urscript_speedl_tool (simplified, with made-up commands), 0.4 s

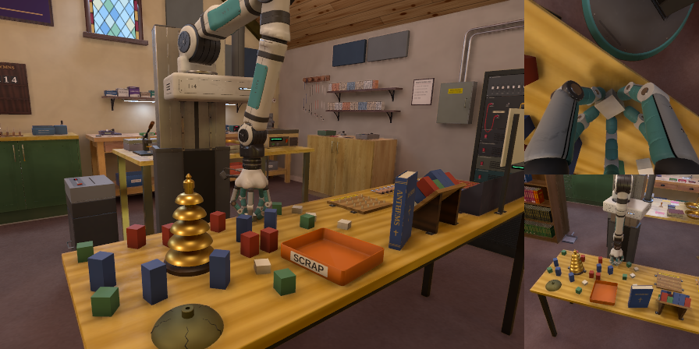R -29 317 967, 0 100 0, 96 0 28, 39, tips 0 -28 146, 26 -8 147, 16 22 147, -16 22 147, -26 -9 147. Camera 1055, 0 19 98, 100 -2 0

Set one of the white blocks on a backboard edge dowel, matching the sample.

speedl(in_tool([0.000, 0.000, 0.000, 0.00, 0.00, 0.00]), a=5)
rq_move(226)
set_thumb([0.000, 0.011, 0.000])
set_index([-0.012, 0.004, 0.000])
set_middle([-0.007, -0.010, 0.000])
set_ring([0.007, -0.010, 0.000])
set_little([0.013, 0.006, 0.000])
